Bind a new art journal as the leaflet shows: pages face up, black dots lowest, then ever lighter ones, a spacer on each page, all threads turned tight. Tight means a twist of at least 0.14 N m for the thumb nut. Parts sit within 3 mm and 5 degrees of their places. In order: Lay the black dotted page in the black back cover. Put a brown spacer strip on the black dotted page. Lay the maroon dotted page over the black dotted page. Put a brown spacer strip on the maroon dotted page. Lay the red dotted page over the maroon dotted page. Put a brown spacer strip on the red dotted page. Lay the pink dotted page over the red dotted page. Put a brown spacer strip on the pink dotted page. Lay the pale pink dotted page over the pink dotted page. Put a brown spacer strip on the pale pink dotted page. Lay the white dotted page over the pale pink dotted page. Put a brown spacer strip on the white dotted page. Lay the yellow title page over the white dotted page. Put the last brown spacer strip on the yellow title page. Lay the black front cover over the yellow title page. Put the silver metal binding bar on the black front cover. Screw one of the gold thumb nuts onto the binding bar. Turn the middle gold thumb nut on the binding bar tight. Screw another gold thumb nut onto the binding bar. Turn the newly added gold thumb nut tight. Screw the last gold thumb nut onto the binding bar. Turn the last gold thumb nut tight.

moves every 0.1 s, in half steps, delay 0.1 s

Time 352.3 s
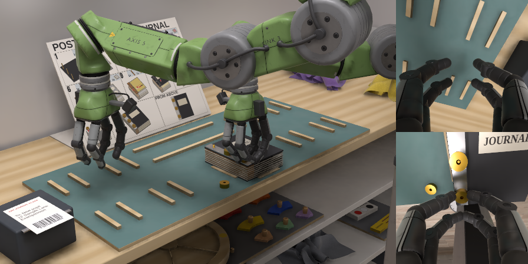C523 R524642552506599490582500557014t518485646i518515645m482506643r482496643e597583549 L447631533500600500451500413032t518524647i518476646m482476647r482524646e514568495

R497504495498558499500
R498502496498538499500
hold
hold
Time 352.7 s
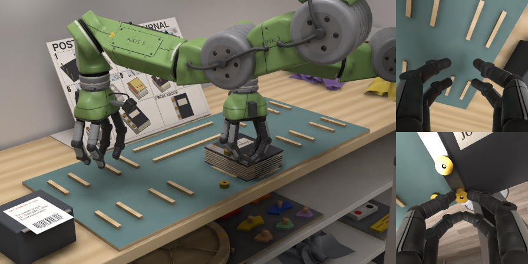C523 R523642551503599489596500528014t518485646i518515645m482506643r482496643e598584549 L447631533500600500451500413032t518524647i518476646m482476647r482524646e514568495

hold
hold
R501500498500500500500
hold
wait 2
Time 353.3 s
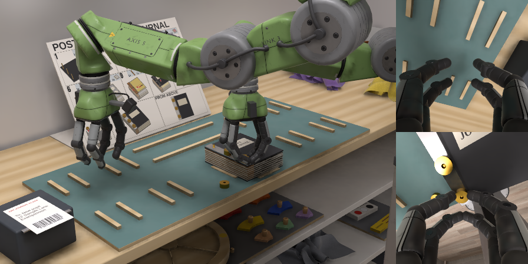C523 R523642551503599489596500527014t518485646i518515645m482506643r482496643e598584549 L447631533500600500451500413032t518524647i518476646m482476647r482524646e514568495

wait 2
Rm500477485r500523485
Rt501525487
Rt500518492i500475489m500485491r500516490
Rt500505498i500492498m500497498r500503498
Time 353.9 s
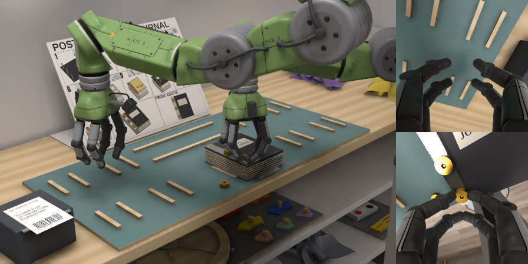C523 R523642551503599489596500527014t518485646i518515646m482506643r482496643e598584549 L447631533500600500451500413032t518524647i518476646m482476647r482524646e514568495

Rt500499500i500501500m500503500r500497500
R503500500t500499500i500501500m500504500r500495500
Rt500498500i500502500m500504500r500495500
Rt500498499i500502500m500504500
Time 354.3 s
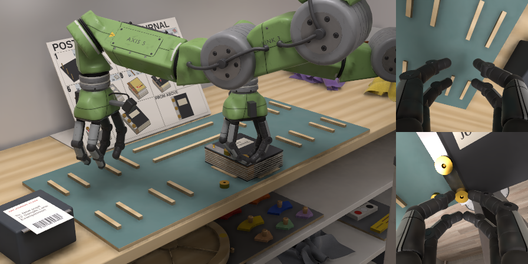C523 R523641551503599489596500527018t518483647i518517646m482509643r482493643e598584549 L447631533500600500451500413032t518524647i518476646m482476647r482524646e514568495

Rt500495499i500506500m500508501r500492501
Rt500496500i500507501m500509503r500489503
Ri500508501m500508503r500489503
Ri500507501m500506502
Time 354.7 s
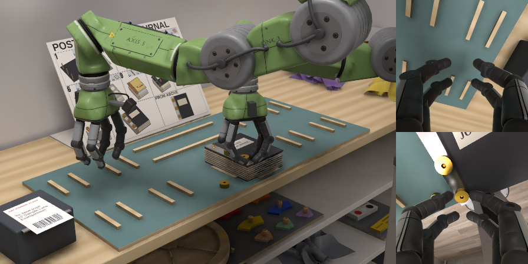C523 R523642551504599489596500527025t518479646i518520645m482516644r482486644e598584549 L447631533500600500451500413032t518524647i518476646m482476647r482524646e514568495

R503498500i500507501m500503501
R503494500i500505502r500498501
R504492498500496500500
R506492500505474504500i500498500r500500501
